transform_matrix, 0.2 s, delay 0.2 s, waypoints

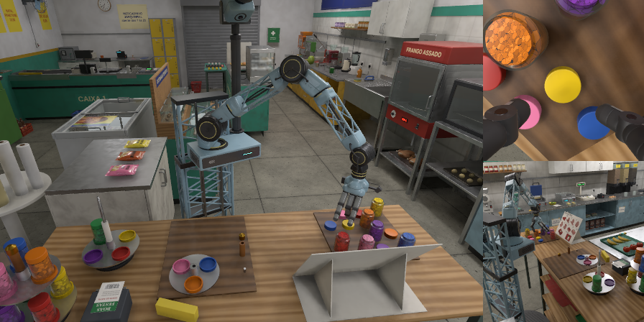R 661 426 110, 0 0 -100, 44 -90 0, 66, tips 0 -46 176, 30 122 159, 0 44 178, -30 124 157. Base. Camera 1375 -521 899, -79 42 -45, 47 88 0
matrix: 0.900 0.437 -0.003 0.661 0.437 -0.899 0.002 0.426 -0.002 -0.003 -1.000 0.110; gripper: 0.066; thumb: 0.000 -0.046 0.176; index: 0.030 0.122 0.159; middle: 0.000 0.044 0.178; ring: -0.030 0.124 0.157
base: 0.000 0.000 0.000

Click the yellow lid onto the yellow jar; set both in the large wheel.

matrix: 0.899 0.437 -0.003 0.660 0.437 -0.899 0.002 0.426 -0.002 -0.003 -1.000 0.077; gripper: 0.067; index: 0.030 0.125 0.157
base: 0.000 0.000 0.001
